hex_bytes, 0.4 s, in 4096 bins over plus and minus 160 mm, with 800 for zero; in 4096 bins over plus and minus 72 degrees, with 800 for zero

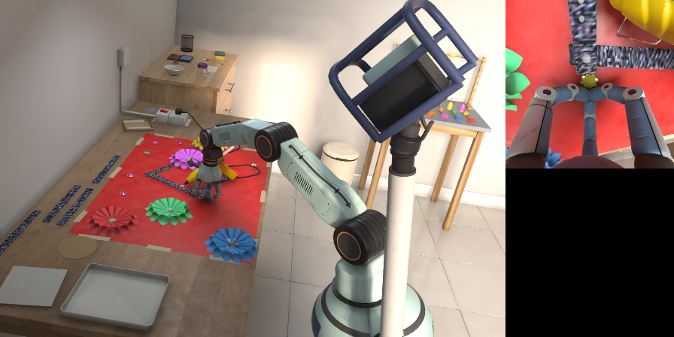R -51 966 1610, 0 100 2, 89 0 45, 0, tips 0 -7 133, 7 4 133, -6 4 133. Base. Camera 1722, 6 45 89, 99 -13 0

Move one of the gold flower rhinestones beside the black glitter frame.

81F7F07C2800800800FFF80080C7F67F87FF7F98028007F9800800800
